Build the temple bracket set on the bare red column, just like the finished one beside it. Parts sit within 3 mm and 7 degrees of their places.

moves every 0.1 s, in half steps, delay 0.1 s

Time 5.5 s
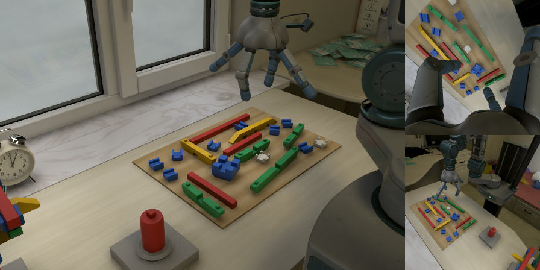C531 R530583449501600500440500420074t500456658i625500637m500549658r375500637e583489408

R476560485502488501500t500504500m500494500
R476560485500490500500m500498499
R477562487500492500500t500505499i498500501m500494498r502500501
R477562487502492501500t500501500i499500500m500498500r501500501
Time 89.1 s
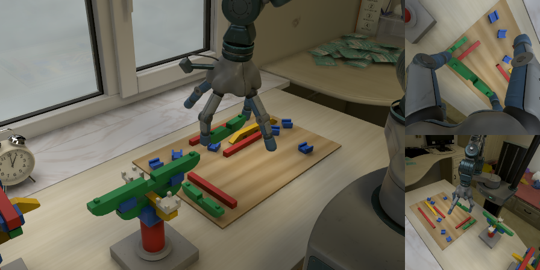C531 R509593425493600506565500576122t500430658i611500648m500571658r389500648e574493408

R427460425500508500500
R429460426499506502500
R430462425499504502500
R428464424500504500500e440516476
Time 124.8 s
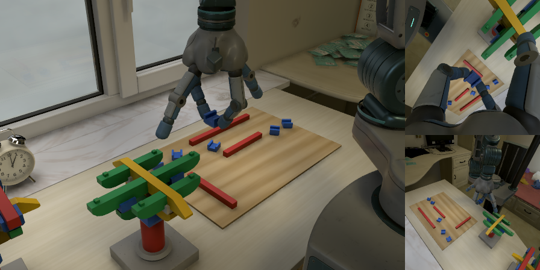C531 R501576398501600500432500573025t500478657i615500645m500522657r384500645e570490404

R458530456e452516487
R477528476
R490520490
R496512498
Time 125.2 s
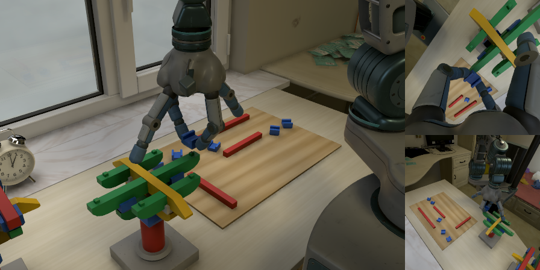C531 R495581392500600500431500573025t500478657i615500645m500522657r384500645e563493402

R500504500
hold
hold
hold
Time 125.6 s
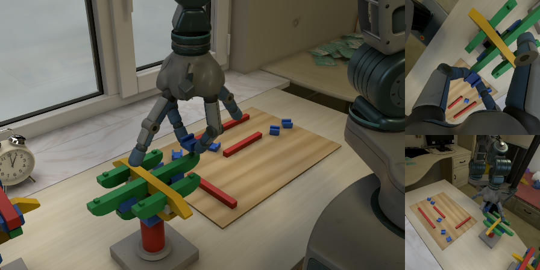C531 R495582392500600500431500573025t500478657i615500645m500522657r384500645e562493402

R500506500
R500510500
R500514500
R499514502
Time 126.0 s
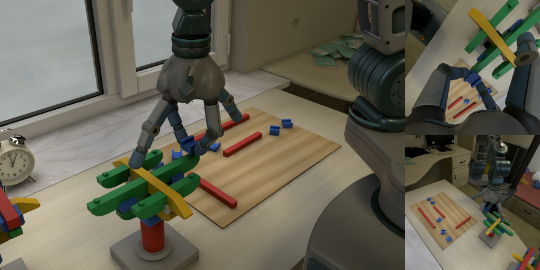C531 R495584392500600500431500573025t500478657i615500645m500522657r384500645e562493402

R499512502
R500508500
hold
R500502500
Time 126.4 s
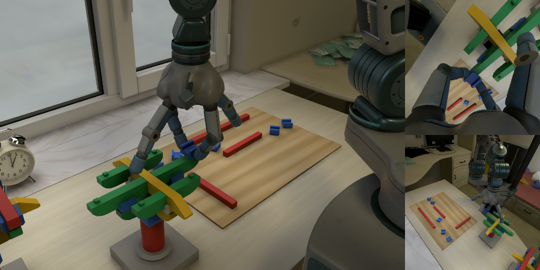C531 R495585392500600500431500573025t500478657i615500645m500522657r384500645e561493402

hold
hold
hold
Rt500501500m500499500
Rt500500499m500499500
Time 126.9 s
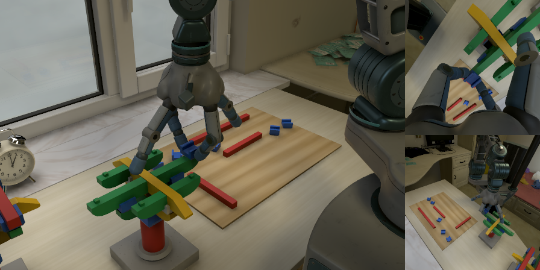C531 R495586392500600500431500573025t500478657i615500645m500522657r384500645e561493402

Rt500498500m500502500
Rt500496500m500504500
hold
Ri503500498r497500498
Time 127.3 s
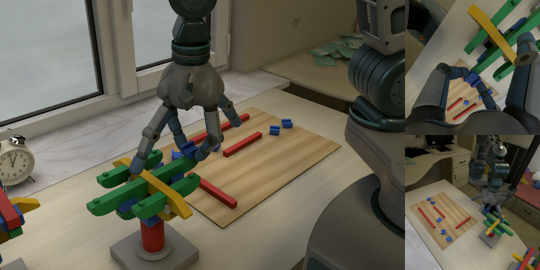C531 R495586392500600500431500573031t500475657i615500645m500525658r384500645e561493402

Rt500499500i506500496r495500496
Rt500499500i506500495r494500495
R500492500i505500496r495500496
R500480500i503500497r496500497
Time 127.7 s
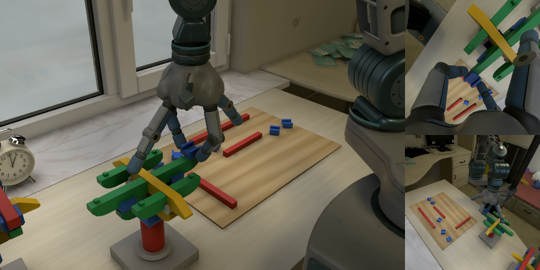C531 R495586392500600500431500573034t500473657i621500641m500526658r379500641e561493402

R496464511
R484448532r499500499
R472452560500502500500i501500499
R463470584501506498500
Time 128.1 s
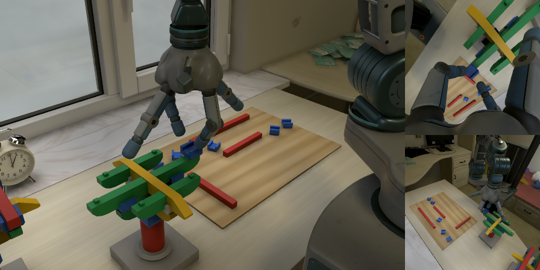C531 R492577397499600500431500573035t500473657i623500639m500527658r376500638e562493404

R457498595501508498500
R457524595500510500500e456524530
R462550586502510501500
R469576572502510501500
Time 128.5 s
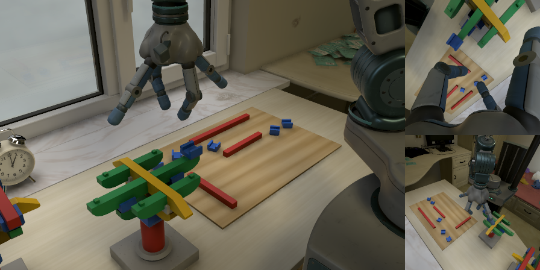C531 R484578416501600499436501577035t500473657i624500638m500527658r376500638e552497409

R472592560502508501500
R473596554501506503500
R476594555501506503500
R475594554502506501500
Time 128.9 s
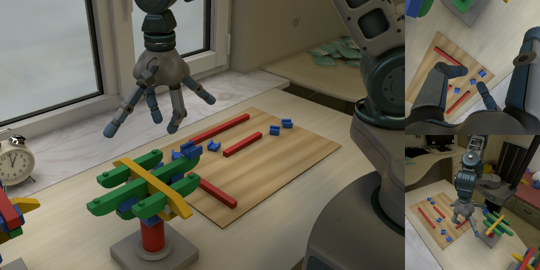C531 R479594428501600499440501580035t500473657i624500638m500527658r376500638e544503414

R473596554502504501500
R475594554501504503500
R479584550
R481570540e470550525
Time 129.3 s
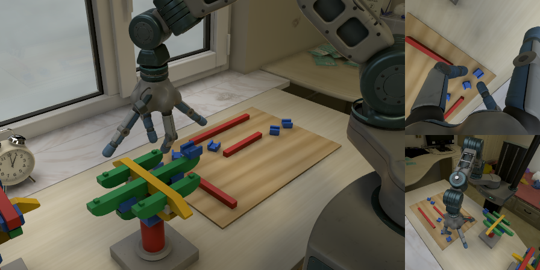C531 R473616442501600499443501582035t500473657i624500638m500527658r376500638e531516423

R486552526502502501500e477542517
R493534517
R496520507
hold
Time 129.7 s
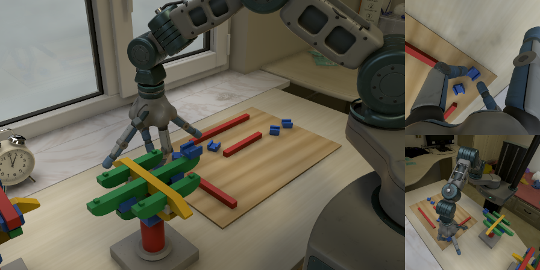C531 R470626447501600500444501583035t500473657i624500638m500527658r376500638e527522425

hold
hold
hold
hold
R502506501
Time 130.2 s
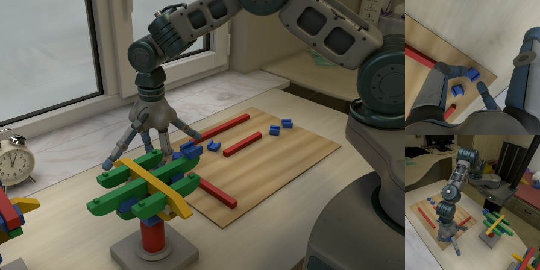C531 R470627447500600500444500583035t500473657i624500638m500527658r376500638e527522425

R502512501
R502520501
R500522500t500505500m500495500
R498518499
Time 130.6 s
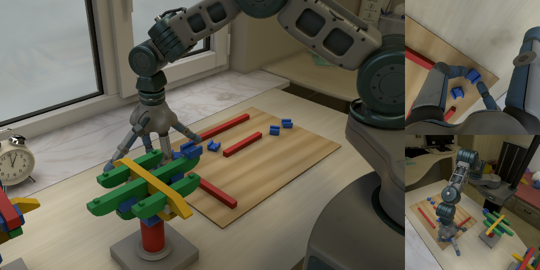C531 R471631447500600500444500583033t500474657i624500638m500526658r376500638e526524426

R500510500t500505500m500495500
R500504500t500505500m500495500
Rt500501499i499500501m500497498r501500501
Ri498500502m500497498r502500502
Ri497500503r503500503
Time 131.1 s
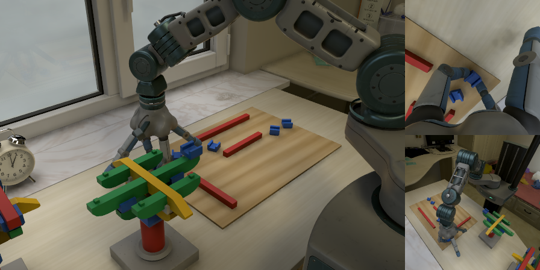C531 R470632447500600500444500583025t500478657i624500639m500522658r377500639e525525426

R500498500
R500488500t500502499i498500502r502500502
R500472496
R502452476500498500500
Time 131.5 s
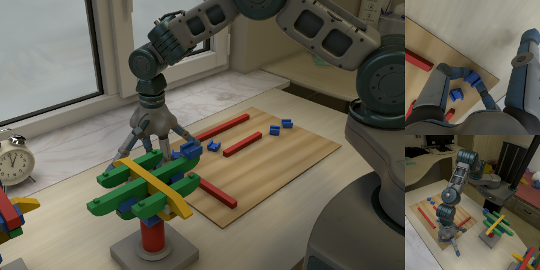C531 R470629447500600500444500583025t500478657i620500641m500522657r380500641e526523425

R504436455
R505424437500498500500
R507420429
R507420426498498499500
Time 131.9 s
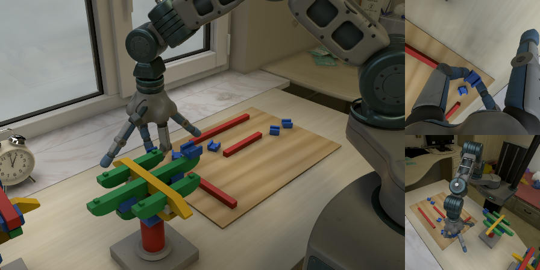C531 R471616437499600500443499582025t500478657i620500642m500522657r380500642e530515420

R507420426498496499500
R507420426e533466465
R506420423499496497500
R507418424499494497500
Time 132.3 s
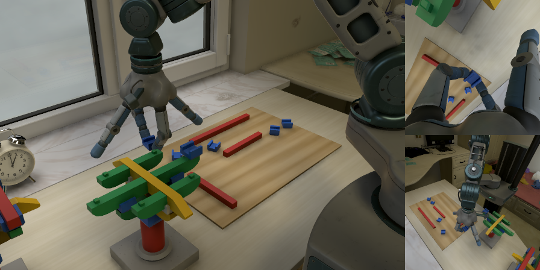C531 R473597419500600500441500581025t500478657i620500642m500522657r380500642e539504410

R506420423500494500500
R506428419500494500500
R507438413499494497500
R507456404499492497500
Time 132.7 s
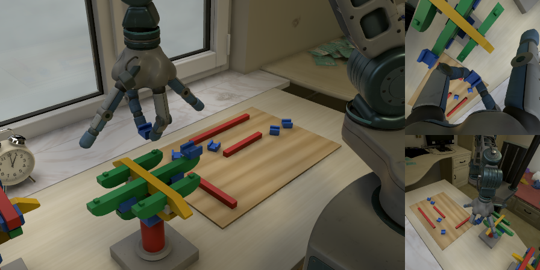C531 R474581401500600500437500578025t500478657i620500642m500522657r380500642e544498403

R509470397498492499500
R509478393498494499500
R509482393500494500500
R509494393500494500500
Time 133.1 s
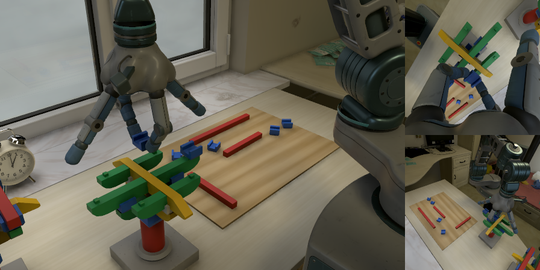C531 R476576378500600500433500575025t500478657i620500642m500522657r380500642e544496396

R510506398
R507520417498498499500
R503528440
R502528467498498499500
